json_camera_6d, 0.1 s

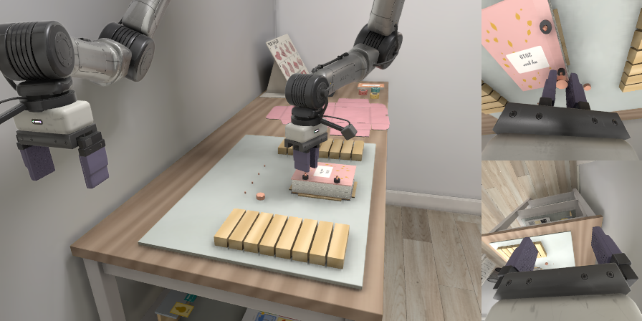R -256 17 544, 6 91 40, -94 -9 34, 94. L 154 7 868, 6 92 39, -72 31 -62, 20. Base. Camera 1224, -6 -91 -40
{"right": {"position": [-0.256, 0.017, 0.544], "rotation": [-0.343, 0.394, -0.852, -0.938, -0.090, 0.336], "gripper": 0.094}, "left": {"position": [0.154, 0.007, 0.868], "rotation": [0.689, 0.249, -0.680, -0.722, 0.311, -0.618], "gripper": 0.020}, "base": [0.000, 0.000, 0.000]}

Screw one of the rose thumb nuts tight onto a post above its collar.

{"right": {"position": [-0.256, 0.017, 0.544], "rotation": [-0.343, 0.394, -0.852, -0.938, -0.090, 0.336], "gripper": 0.094}, "left": {"position": [0.155, 0.015, 0.871], "rotation": [0.689, 0.249, -0.680, -0.722, 0.310, -0.618], "gripper": 0.000}, "base": [0.000, 0.000, 0.000]}
